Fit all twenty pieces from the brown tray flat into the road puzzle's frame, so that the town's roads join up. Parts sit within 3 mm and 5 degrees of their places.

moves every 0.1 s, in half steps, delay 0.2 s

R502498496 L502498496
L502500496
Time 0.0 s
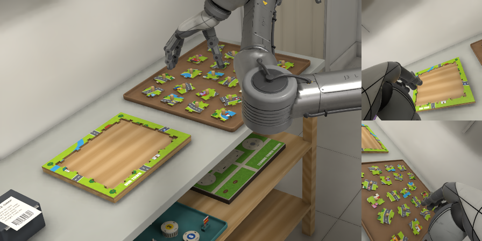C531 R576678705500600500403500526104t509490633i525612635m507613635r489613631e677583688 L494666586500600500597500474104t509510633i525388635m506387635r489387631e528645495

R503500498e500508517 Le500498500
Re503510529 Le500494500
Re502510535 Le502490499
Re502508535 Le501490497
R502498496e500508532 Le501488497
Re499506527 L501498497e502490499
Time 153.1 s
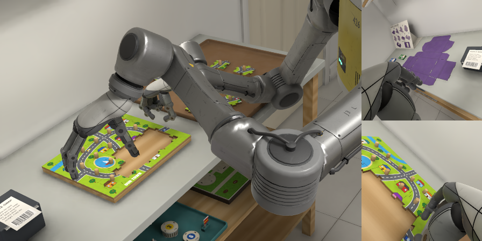C531 R464730630499600500408499539015t516529623i518573623m507547580r489543571e556723647 L446666489501600500594499535104t509510633i525388635m506387635r489387631e527641433

R568498577499466498500
R567500580499464498500
R565502577499466498500
R556506563500470500500
R541512549500474500500
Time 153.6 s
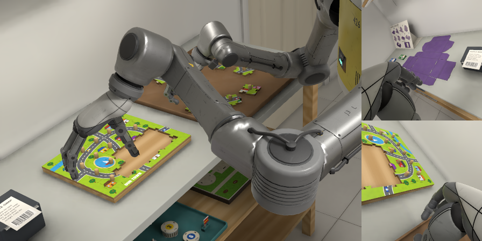C531 R482730651499600500400499506015t516529623i518573623m507547580r489543571e581719671 L446666489501600500594499535104t509510633i525388635m506387635r489387631e527641433

R525518529499482498500
R512520514
R505514504500498500500
hold
hold
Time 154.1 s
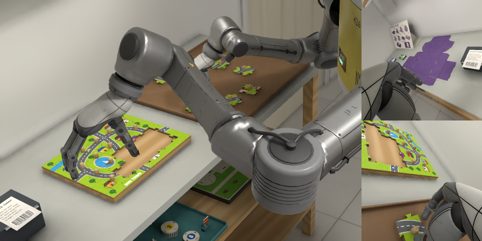C531 R490734660500600500401500489015t516529623i518573623m507547580r489543571e596711681 L446666489501600500594499535104t509510633i525388635m506387635r489387631e527641433

hold
hold
hold
R501498497
hold
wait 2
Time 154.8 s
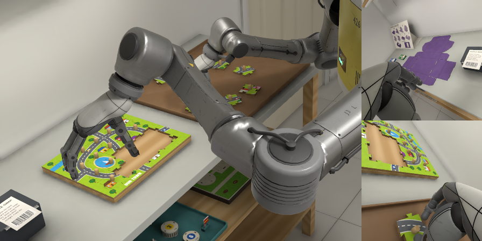C531 R490735660500600500401500489015t516529623i518573623m507547580r489543571e596712680 L446666489501600500594499535104t509510633i525388635m506387635r489387631e527641433

R502508499t501504499i501497500
R502518499t501506499i501496500
R502518499i500496501
R503514501t501504500i500496500
R503508501t500504500i500495500
Rt501504501i501495500
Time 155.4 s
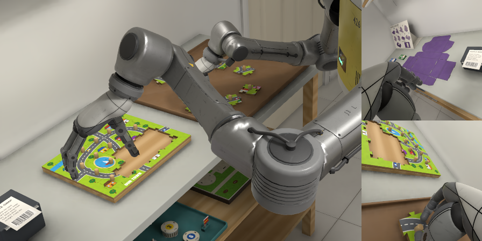C531 R489738660500600500401500489008t517534622i518569624m507547580r489543571e597713679 L446666489501600500594499535104t509510633i525388635m506387635r489387631e527641433

Rt501504500i501495500
Rt501505500i501495500
Rt500501499i500498499
R502496499t500503499i500497498m500500498r500501498
R502484499m500500496r500500497
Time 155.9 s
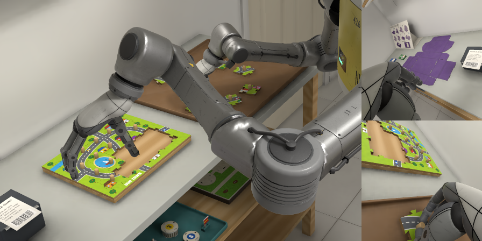C531 R490739660500600500401500489001t518539622i519564625m507547580r489543571e598713679 L446666489501600500594499535104t509510633i525388635m506387635r489387631e527641433

R499470498t500504499i500496498r500500497
R494460492500502500500m500500497r500500497
R484454480
R463464453500502500500
R441480429500502500500m500500498r500501499
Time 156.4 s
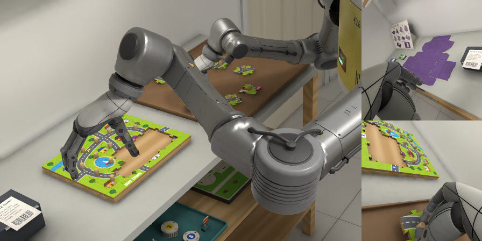C531 R489734659500600500401500489000t518539622i519563624m507547576r489544568e595712680 L446666489501600500594499535104t509510633i525388635m506387635r489387631e527641433

R429490415501502502500
R428494414501502502500
R429496415499504503500
R430496417
R430496417
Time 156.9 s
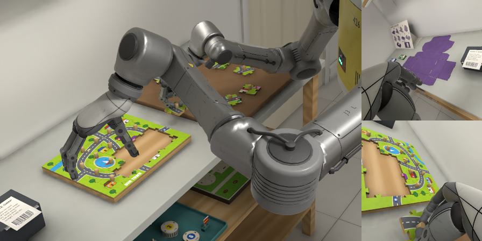C531 R473729641500600500400500491000t518539622i519563624m507547574r489545566e572716673 L446666489501600500594499535104t509510633i525388635m506387635r489387631e527641433

R429496415501502502500
R431498414
R431498414499502503500
R430500417
R435504423499502503500
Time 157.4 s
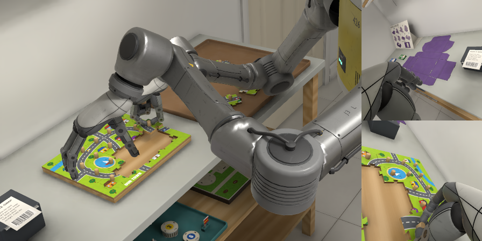C531 R453728618499600501400499494000t518539622i519563624m507547573r489545566e549717656 L446666489501600500594499535104t509510633i525388635m506387635r489387631e527641433

R453512443499504503500
R473518465
R490522485
R499520498
hold
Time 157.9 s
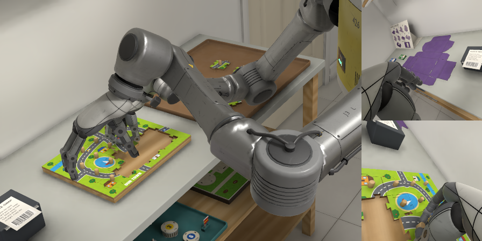C531 R438731600499600501400499496000t518539622i519563624m507547573r489545566e535715641 L446666488501600500594499535104t509510633i525388635m506387635r489387631e527641433

R501502502
hold
hold
hold
hold
hold
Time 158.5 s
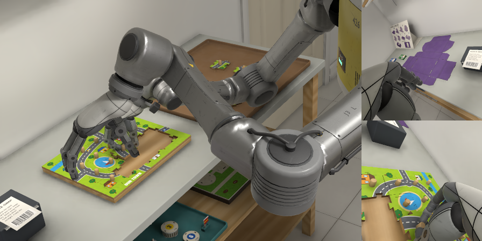C531 R437734600498600500400498496000t518539622i519563624m507547573r489545566e536715641 L446666489501600500594499535104t509510633i525388635m506387635r489387631e527641433

R504498502
hold
R502498503
hold
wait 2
R502500499501498497500
